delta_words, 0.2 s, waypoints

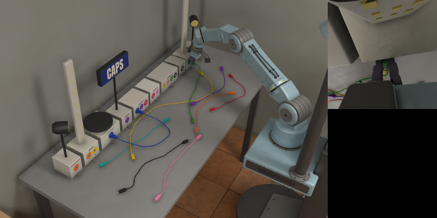R 172 1237 1916, -22 97 13, 54 1 84, 11. Base. Camera 1286, 1 64 77, 100 -1 0

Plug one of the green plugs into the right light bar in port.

R right 1 tipaway 0 open 15 B500500500
